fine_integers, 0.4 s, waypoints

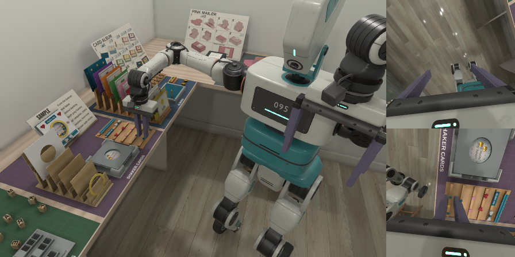R 350 -465 891, 0 -1 -100, 37 -93 1, 19. L 399 187 1218, 0 0 -100, 0 -100 0, 128. Base. Camera 874 231 1603, -61 -49 -62, -65 75 4
34993,-46521,89059,30783,5988,27,1948,39915,18662,121835,31405,15,-9,12800,0,0,0

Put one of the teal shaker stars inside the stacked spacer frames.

34716,-46531,88759,30818,6003,-32,1948,39926,18661,121836,31408,15,2,12800,1,-3,0
